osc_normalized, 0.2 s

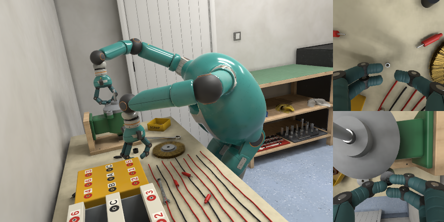R 578 -66 987, -1 11 -99, 100 -4 -2, 0, tips 0 -11 130, 12 10 131, -12 3 128. L 501 308 830, 0 0 -100, -91 -40 0, 18, tips 0 18 129, 12 -17 131, -12 -17 131. Base. Camera 578 1176 1282, -23 -93 -29, -96 27 -12

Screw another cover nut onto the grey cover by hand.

[-0.013, -0.001, 0.000, -0.044, 0.052, -0.690, 1.00, 0.000, 0.000, 0.000, 0.000, 0.000, 0.000, 0.000, 0.000, 0.000, 0.000, 0.000, 0.000, 0.000, 0.000, 0.000, 0.72, 0.000, 0.000, 0.000, 0.000, 0.000, 0.000, 0.000, 0.000, 0.000, 0.000, 0.000, 0.000]
